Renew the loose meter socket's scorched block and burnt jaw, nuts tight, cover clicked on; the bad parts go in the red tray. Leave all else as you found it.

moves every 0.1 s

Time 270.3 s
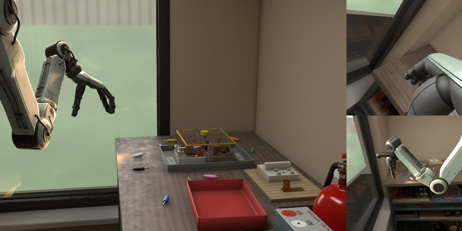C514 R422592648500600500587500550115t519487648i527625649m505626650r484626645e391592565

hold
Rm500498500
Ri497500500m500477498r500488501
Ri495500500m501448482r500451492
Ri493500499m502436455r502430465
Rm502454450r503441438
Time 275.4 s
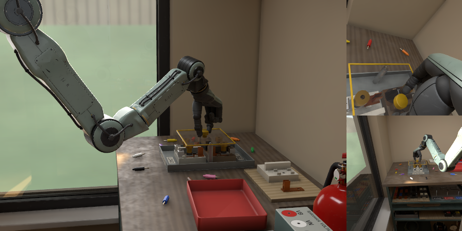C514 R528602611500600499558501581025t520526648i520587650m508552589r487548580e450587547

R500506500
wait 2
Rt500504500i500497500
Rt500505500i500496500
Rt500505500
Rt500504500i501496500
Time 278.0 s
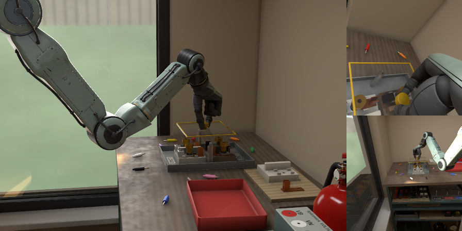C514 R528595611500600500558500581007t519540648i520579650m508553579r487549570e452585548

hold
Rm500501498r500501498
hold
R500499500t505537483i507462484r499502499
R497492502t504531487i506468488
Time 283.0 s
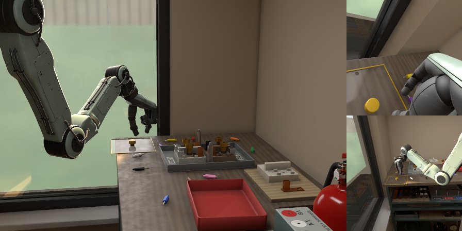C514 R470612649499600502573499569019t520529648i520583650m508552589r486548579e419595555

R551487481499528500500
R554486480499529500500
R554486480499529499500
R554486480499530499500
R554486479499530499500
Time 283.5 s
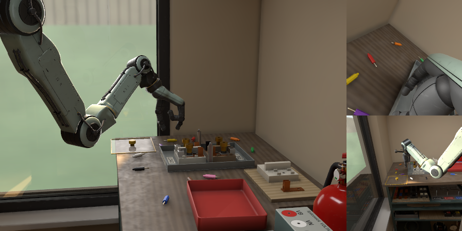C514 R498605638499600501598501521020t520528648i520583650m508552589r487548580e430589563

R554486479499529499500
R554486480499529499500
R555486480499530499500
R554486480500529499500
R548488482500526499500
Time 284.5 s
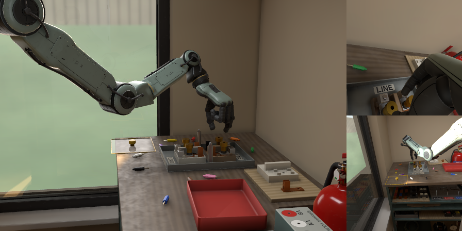C514 R543602621500600500581500442020t520528648i520583650m508552589r487548580e457566576

R500514500
R499505500500500500500
hold
hold
R499505502t500501500i500499500
R499511503499500500500i500498500
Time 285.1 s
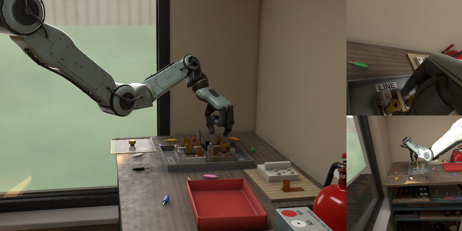C514 R542605621500600500581500442020t520528648i520583650m508552589r487548580e456567575

R499512502t500507499i501493499m500500498r500500498
R498510500t500501500i499500500m500500501r501500500
R490506498t500505499i500495499m499500500r500500499
R484502498t499498501i499503501m500500501r500500501
R492500506
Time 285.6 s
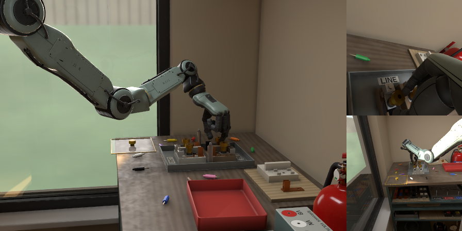C514 R539610621500600499581499442016t520533648i520583650m508552589r487548579e453570574

R502500515t500497501
R506500521
R506500522i501492499
R510500510i502488498
R516499494i502488498
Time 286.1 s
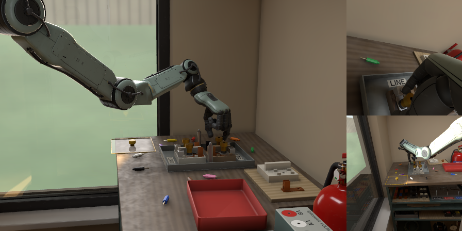C514 R542610628500600499581499442019t520530649i520584650m508552589r487548580e457562580

R516499485
R510499483i500501500
R501500482i499503501
R494500482
R492501479t496504499
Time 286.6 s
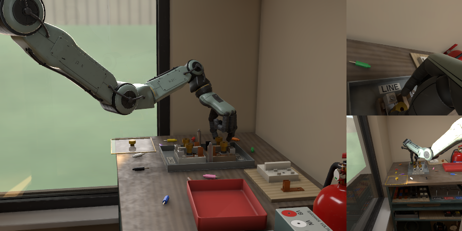C514 R545610621500600500582500442023t523525649i520582650m508552589r487548580e457567575

R494501478t495506499
R491500490t496508499
R484500506t498507499
R483501517t500501500
R489500519t501499500
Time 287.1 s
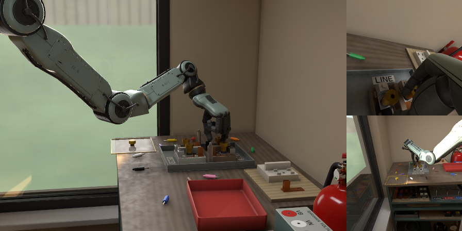C514 R539610618500600500581499442016t518532648i520582650m508552589r487548580e453572572

R499499517
R507500517
R508500522t501499500i501495499
R506501523i501492498
R509501510i502489498
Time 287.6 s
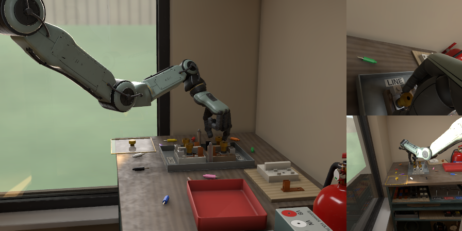C514 R541610628500600499581499442021t519530648i519588651m508552589r487548580e456563580

R515500493i501489498
R516499483i500497499
R511499482i500502500
R501500483i499503501
R493500483
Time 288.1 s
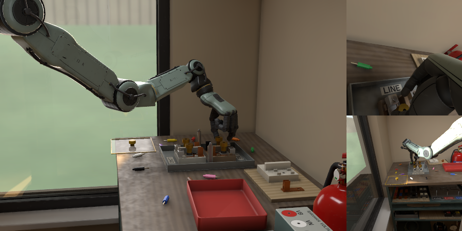C514 R546610622500600500581500442020t523527649i520581649m508552589r487548580e458564576

R492501479t496503500
R494501477t495506499
R491500489t496508499
R484500506t499507499
R483501517t501501500
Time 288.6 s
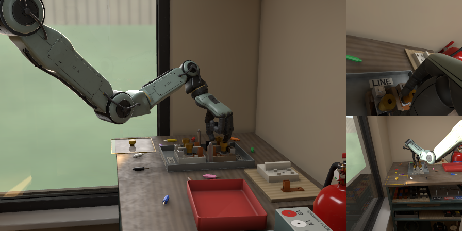C514 R542610615500600500581500442017t518531648i520582650m508552589r487548580e453572571

R489500519t501499500
R499500518t501498500
R506500517
R507500521i501495499
R506501523i501492499
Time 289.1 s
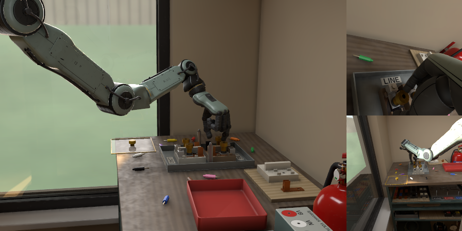C514 R540610625500600499581499441022t519530648i519590651m508552589r487548580e455565578

R510501511i502489498
R516500494i501489498
R516499483i500496499
R510499482i499501501
R501500482i499503501
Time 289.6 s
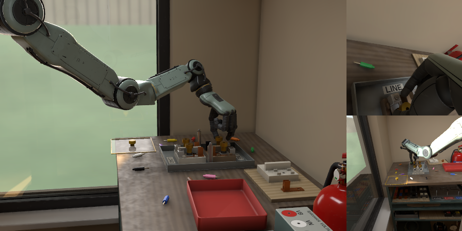C514 R546610623500600500581500442017t520530648i520580649m508552589r487548580e459563577

R493500483
R492501479i500501500
R495501477t496506499
R491500489t497508499
R484500506t499507499
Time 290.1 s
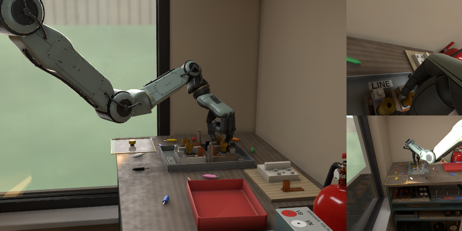C514 R543610615501600500581500442019t519529649i520582650m508552589r487548580e455571571

R483501518t500501500
R489500519t501499500
R499500517
R506500517t501498500
R507500521
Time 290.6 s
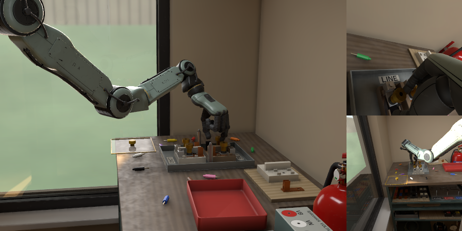C514 R539610622500600499581499441020t519531648i519587651m508552589r487548580e454568576

R505501521i501492499
R504501502i502489499
R505500481i502488498
R503500478i501490498
hold
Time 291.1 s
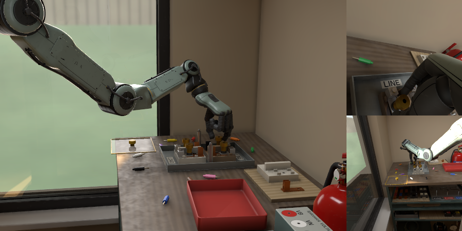C514 R542610622500600499582499442017t520530648i521580649m508552589r487548580e456567576

hold
R500500502i499498500
R499500501i499499500
R491500498
R485500498i500499500
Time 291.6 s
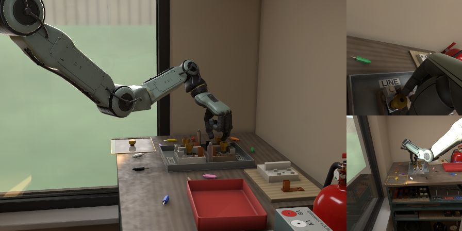C514 R542610622500600499581499442017t520530648i520580650m508552589r487548580e455568575

R491500506i500498500
R501500515
R505501522i500494499
R506501523i501490498
R510501510i501487498
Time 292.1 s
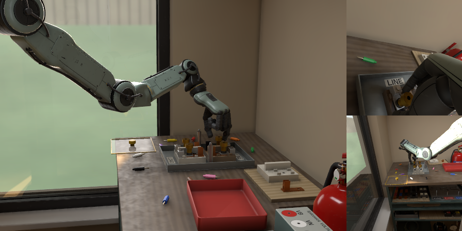C514 R541610628500600499581499442021t520530648i519588651m508552589r487548580e456563579

R515500494i501487498
R515499484i500496499
R511498483i500503500
R502500482i499505501
R494500482i499505501
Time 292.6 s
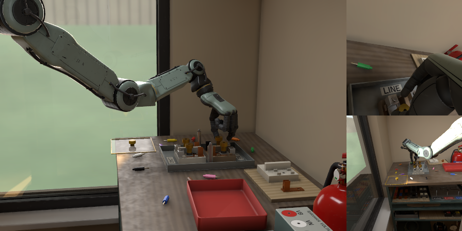C514 R546610622500600500582500442020t523527649i520580649m508552589r487548580e458564576

R492501479t496504500
R493501477
R490501489t496509499
R484501506t498508499
R483501518t500502500
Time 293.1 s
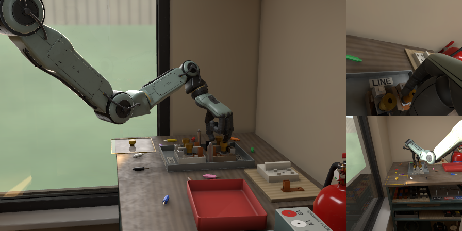C514 R542610615500600500581500442017t518531649i520582650m508552589r487548580e453572571

R489500519t501499500
R499499517
R507500517t501498500
R508500522i501495499
R506500523i501492499
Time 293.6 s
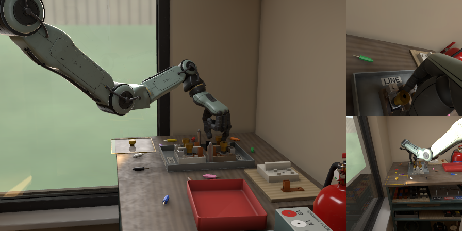C514 R541610625500600499581499441022t519530649i519590651m508552589r487548580e455565578

R510500510i501489499
R516500493i501489499
R516499483i500497500
R510499482i500502500
R501500482
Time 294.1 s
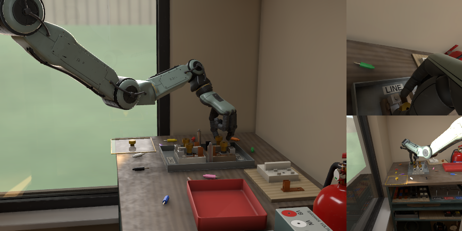C514 R547610623500600500581500442018t520529649i520580650m508552589r487548580e459563577

R493500483
R492501479t497504499
R494501477t495506499
R491501489t496508499
R484501506t498508499
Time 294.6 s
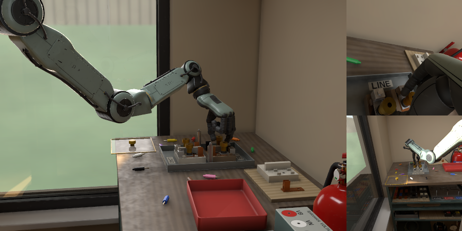C514 R543610615500600500581500442018t518530649i520581650m508552589r487548580e455571571

R483501517t501501500
R489500519t501499500
R499499518
R507500517
R508500521
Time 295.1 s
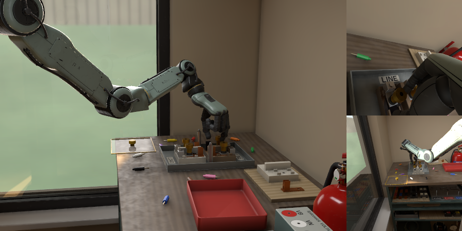C514 R539610623500600499581499441020t519531648i519588651m508552589r487548580e454567576

R505500521i501493499
R503500502i501490499
R504500480501501500500i501489499
R504501478501506500500i501491499
R501501490500511500500
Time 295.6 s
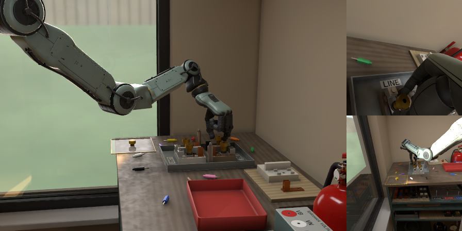C514 R542610622500600500579500439017t519531648i521580650m508552589r487548580e456566576

R499501499499516500500i500496499
R499500502500518500500i499502500
R500500500500512500500i499503500
Ri499503500
hold
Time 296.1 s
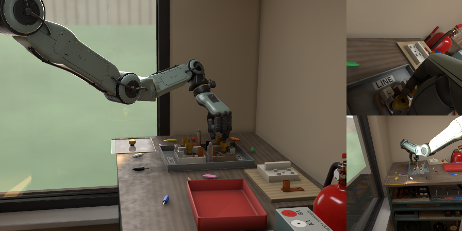C514 R542610622500600500564499423017t519531648i520581650m508552589r487548580e460558581

hold
Rt501501500i500499500
Rt500505500i500496500
hold
Rt500504500i500496500
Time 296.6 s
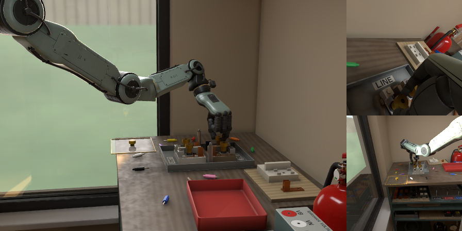C514 R542610622500600500564499423012t519534648i520579650m508552589r487548580e460558581

Rt500503500i500496500
Rt500499500i500496500
Rt500502499i500498499
Rt501508498i501492498m500500498r500500498
Rt502514496i502488496m500500496r500500496
Rt501515496i502487496
R500499501500498500500i502486496m500500496r500500496
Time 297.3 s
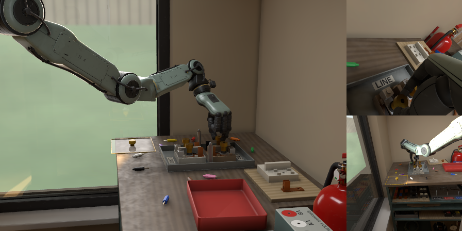C514 R542610622500600499564499423009t519536648i521576650m508552586r487548576e460558581

R500499501500488500500m500500496r500500497
R500498500500477500500m500500496r500500497
R500498500500469500500t502513497m500500496r500501497
R500498501500464500500
R500498501501462500500m500500496r500501497
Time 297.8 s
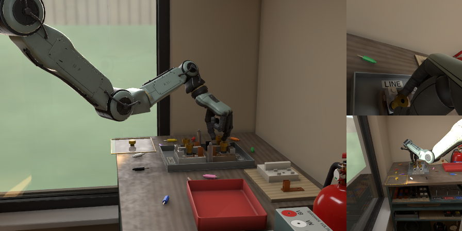C514 R542610622500600499588499452008t519537648i521577650m509553580r487549572e453572572

R500498501501462500500
R500498501500462500500m500501497r500501497
R500498501500463500500
R500498501501464500500
R500498501501464500500r499501499
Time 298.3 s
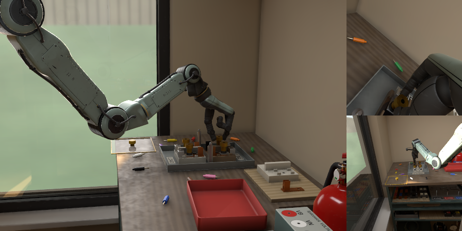C514 R543610622500600499596500528009t518537648i521576650m509554576r487551568e451581559

R500498501501465501500
R499498501500465501500
R499498501500464500500
R499498501501464501500
R499500500501464501500
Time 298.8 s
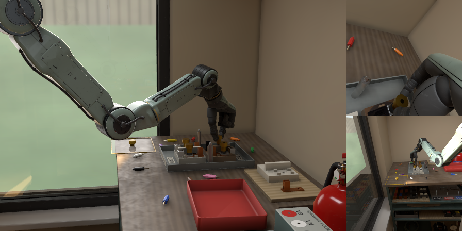C514 R542609622501600499557500582009t519536648i521576650m509554576r486551567e459578553

R500501500500463501500
R500501500500463501500
R500500500500464501500
R499499500500468501500t503514496i502487496
R499499501501474501500
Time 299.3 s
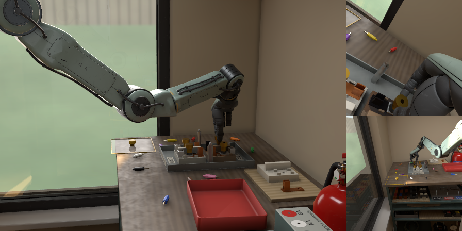C514 R542609622501600499493501600009t519536648i521576650m509553576r486551567e473564555

R499499500501478500500
R499499500500479500500
R499500501499481500500
R500499501500489500500
hold
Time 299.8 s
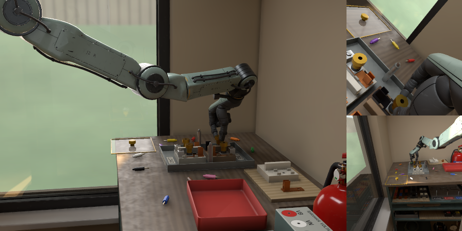C514 R543609622501600500459501591009t520536648i521576650m509553576r486551567e482550559

R499500500
hold
R499500500
R499498500
R499495500
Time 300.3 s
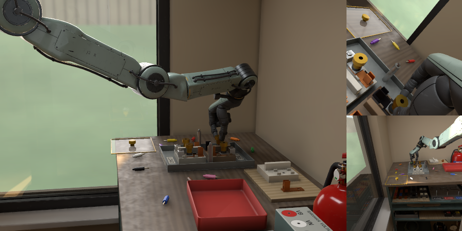C514 R542609622501600500459500591009t520536648i521576650m509553576r486551567e482550559

R499490500
R499486500
R499488501
R500492503500503501500
R499498511500512501500
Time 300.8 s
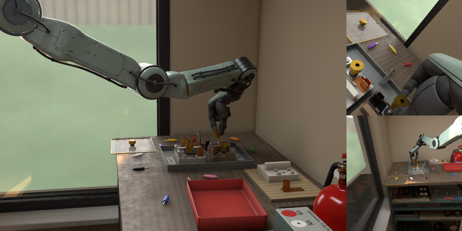C514 R542604623501600500459500591009t520536648i521576650m509553576r486551567e482550559

R498503519500521500500
R496506525499527499500
R496505530500530499500
R496506531500531499500
R496507530500532499500
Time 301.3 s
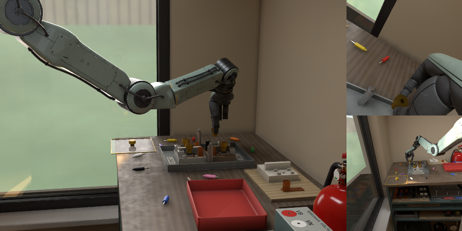C514 R541606635500600499503501600009t520536648i521576650m509553576r486551567e471563562

R496506530501532499500
R496506530501532499500
R496506530500531499500
R496506529500529499500
R496505528500528498500
